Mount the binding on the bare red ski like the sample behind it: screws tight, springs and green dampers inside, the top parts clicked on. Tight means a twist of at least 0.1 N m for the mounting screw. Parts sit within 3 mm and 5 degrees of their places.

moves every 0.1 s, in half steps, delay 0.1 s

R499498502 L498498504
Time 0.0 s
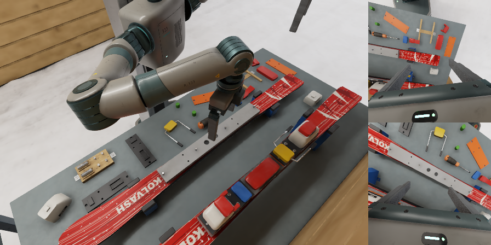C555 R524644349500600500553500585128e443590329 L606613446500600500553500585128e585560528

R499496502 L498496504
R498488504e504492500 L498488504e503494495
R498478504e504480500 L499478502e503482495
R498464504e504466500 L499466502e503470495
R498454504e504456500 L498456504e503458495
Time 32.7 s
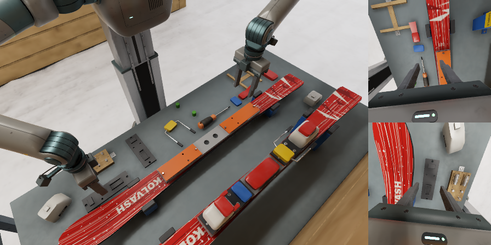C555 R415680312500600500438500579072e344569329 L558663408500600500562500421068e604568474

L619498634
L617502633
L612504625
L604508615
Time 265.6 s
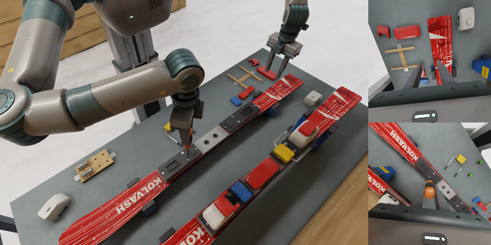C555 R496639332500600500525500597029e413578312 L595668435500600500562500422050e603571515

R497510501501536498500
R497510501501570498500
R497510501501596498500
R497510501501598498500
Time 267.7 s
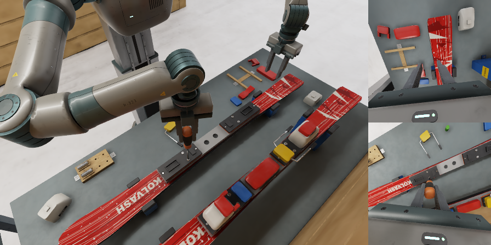C555 R496639332499600500599501510029e414582313 L595668435500600500562500422050e603570514

R496510500499570497500
R496510500501596498500
R496510500501602498500
R497510501501576498500
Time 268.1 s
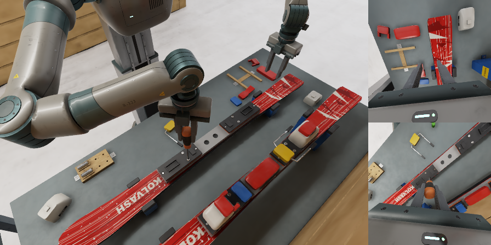C555 R495639332500600500595500469029e413584313 L595668435500600500562500422050e603570514

R497510501500546500500
hold
hold
hold
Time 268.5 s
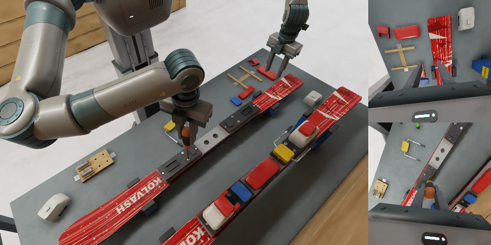C555 R496639332499600500588500452029e414585313 L595668435500600500562500422050e603570514

hold
R496508500501492498500 L498498499500500500503
R496504500501480498500
R496492500501478498500
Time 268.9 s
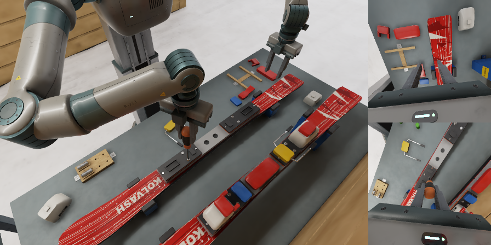C555 R495639332500600500589500454029e414585313 L596668435500600500562500422053e603570514

R497480501 L495494497
R497476501 L484474492496500504500
R499474506497496496500 L468450479491500509500
R508464524495478484500e491480496 L438426458484500519500
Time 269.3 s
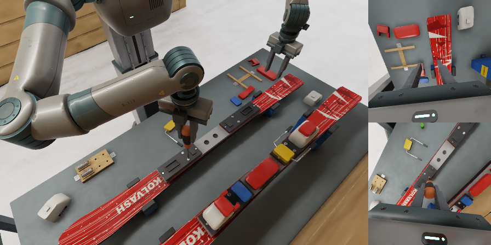C555 R496637332500600500592500462029e413583313 L594665434497600498562500422053e603569516

R521452547489454468500e471488495 L410412435480502526500
R538460580491432451500e461506498 L387408414476502530500
R552480611495418439500 L374408403475500532500
R559506633502410434500 L367412400475500532500e510490449
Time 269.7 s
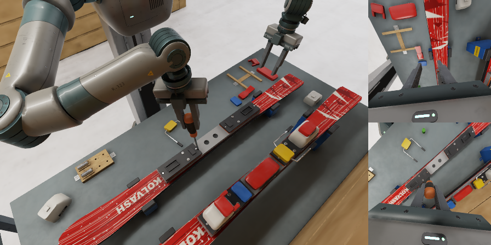C555 R501631343524597499597476493029e408583313 L578651421482597486562500421053e604567513

R564520640510408431500 L364416396474500534500e509494437
R561530632516414437500 L362422395474500534500e509498433
R555536617520422443500 L361426394474500534500e508506430
R545536592521436454500 L361432394474500534500e506514422
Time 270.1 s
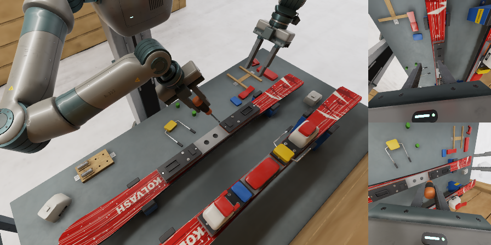C555 R512635365551582524575443535029e401597316 L556637404465590472562500421053e605566503

R536532567520450465500 L364440396474500534500e503522419
R525524539513470478500 L377456407476500530500e501524422
R514516521 L395476420480500526500
R507508508 L420504442
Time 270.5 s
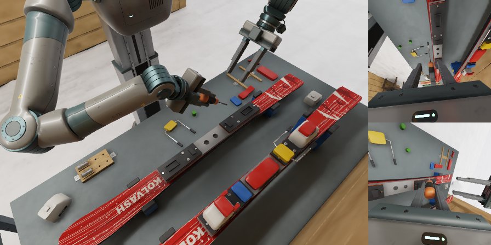C555 R517640373556571543556430544029e399605320 L535630388451578462562500421053e606569490

R504504506 L441526457493500510500
L463530475
L478522487497500501500
L489512495
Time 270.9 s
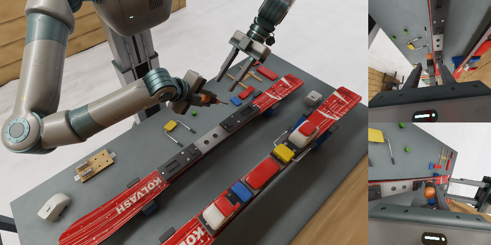C555 R518641374556571543555429544029e400605320 L528633382447575460562501421053e605574483

hold
L496504500
hold
hold
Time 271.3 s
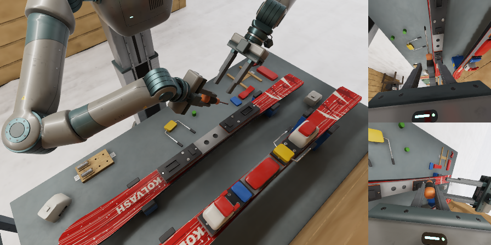C555 R518641374556571543555429544029e400605320 L527634382448575459562500421053e605574482

hold
hold
hold
R498498504
R500498504 L498498504
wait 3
